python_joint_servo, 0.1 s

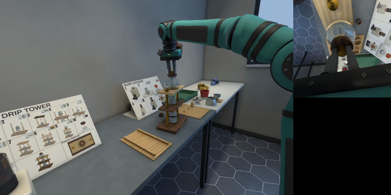R joints 30 3 75 -13 93 57, 586 -361 355, 2 -27 -96, 100 2 2, 20. Camera 263 397 443, 54 -79 -29, -83 -55 -6
arm.servo_j([0.524, 0.046, 1.310, -0.226, 1.622, 0.997])
arm.gripper.move(0.020)

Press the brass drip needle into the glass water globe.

arm.servo_j([0.526, 0.049, 1.307, -0.224, 1.626, 0.995])
arm.gripper.move(0.010)
